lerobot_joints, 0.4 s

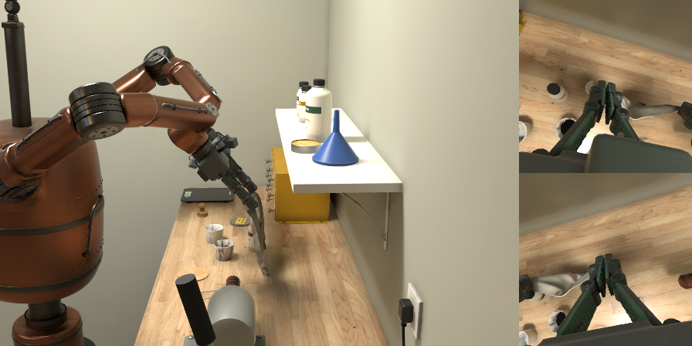R joints 119 60 -103 104 -101 59 -106, 647 -129 264, 64 1 -77, 1 -100 0, 1. L joints 121 45 -102 96 -98 62 -98, 647 24 264, 64 0 -77, 1 -100 0, 2. Torso joints 447. Camera 649 -1678 811, 1 96 -28, 100 -2 -1
{"right_j1.pos": 118.6, "right_j2.pos": 60.1, "right_j3.pos": -103.2, "right_j4.pos": 104.0, "right_j5.pos": -100.9, "right_j6.pos": 58.8, "right_j7.pos": -105.8, "right_grip.pos": 1, "left_j1.pos": 121.5, "left_j2.pos": 44.7, "left_j3.pos": -102.5, "left_j4.pos": 96.1, "left_j5.pos": -98.4, "left_j6.pos": 61.7, "left_j7.pos": -98.1, "left_grip.pos": 2, "t1.pos": 446.9}

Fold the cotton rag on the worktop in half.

{"right_j1.pos": 118.5, "right_j2.pos": 59.9, "right_j3.pos": -103.2, "right_j4.pos": 103.9, "right_j5.pos": -101.1, "right_j6.pos": 58.8, "right_j7.pos": -105.5, "right_grip.pos": 0, "left_j1.pos": 121.5, "left_j2.pos": 44.7, "left_j3.pos": -102.5, "left_j4.pos": 96.2, "left_j5.pos": -98.5, "left_j6.pos": 61.6, "left_j7.pos": -98.0, "left_grip.pos": 4, "t1.pos": 446.9}
